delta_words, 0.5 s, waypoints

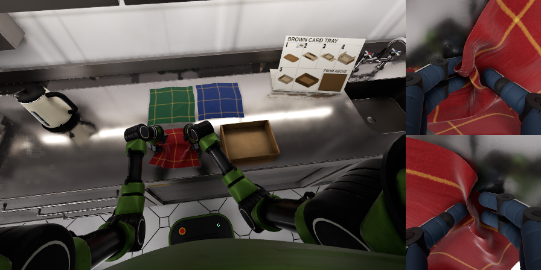R -50 856 417, 0 100 0, 68 0 -74, 14, tips 0 -16 146, 12 14 146, -12 16 146. L -218 856 408, 0 100 0, 58 0 82, 17, tips 0 18 146, 12 -16 146, -12 -16 146. Base. Camera 873, 0 88 48, 100 0 0

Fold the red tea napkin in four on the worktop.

R left 4 down 3 near 1 tipaway 0 close 14t500509500i500493500m500493500 L right 4 down 3 near 1 tipaway 0 close 17t500490500i500509500m500509500 B500500500
